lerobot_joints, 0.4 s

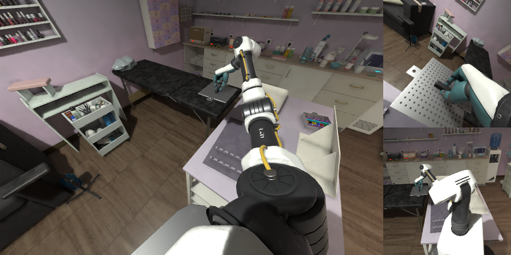R joints 56 58 59 66 -100 -36, 470 -607 352, -4 10 -99, 95 32 0, 1, tips 16 36 125, 16 59 125, 7 45 63, -10 43 56, -22 41 51. Torso joints 448. Base. Head -40 45. Camera 58 -59 712, 54 -45 -71, -64 -77 0
{"j1.pos": 56.3, "j2.pos": 57.7, "j3.pos": 59.1, "j4.pos": 66.1, "j5.pos": -100.5, "j6.pos": -35.9, "grip.pos": 1, "thumb_x.pos": 16.3, "thumb_y.pos": 35.9, "thumb_z.pos": 124.6, "index_x.pos": 15.7, "index_y.pos": 59.3, "index_z.pos": 125.2, "middle_x.pos": 6.8, "middle_y.pos": 44.6, "middle_z.pos": 62.7, "ring_x.pos": -10.3, "ring_y.pos": 43.1, "ring_z.pos": 56.0, "little_x.pos": -21.9, "little_y.pos": 41.4, "little_z.pos": 51.2, "t1.pos": 447.6, "forward.pos": 0.0, "left.pos": 0.0, "turn_left.pos": 0.0, "pan.pos": -40.1, "tilt.pos": 45.1}

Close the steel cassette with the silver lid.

{"j1.pos": 56.1, "j2.pos": 57.9, "j3.pos": 59.4, "j4.pos": 66.5, "j5.pos": -100.5, "j6.pos": -35.8, "grip.pos": 0, "thumb_x.pos": 18.8, "thumb_y.pos": 53.1, "thumb_z.pos": 118.4, "index_x.pos": 18.6, "index_y.pos": 42.7, "index_z.pos": 118.6, "middle_x.pos": 6.8, "middle_y.pos": 44.6, "middle_z.pos": 62.6, "ring_x.pos": -10.6, "ring_y.pos": 42.7, "ring_z.pos": 55.6, "little_x.pos": -21.2, "little_y.pos": 40.5, "little_z.pos": 51.8, "t1.pos": 447.6, "forward.pos": -31.3, "left.pos": -8.2, "turn_left.pos": 0.4, "pan.pos": -40.1, "tilt.pos": 45.1}
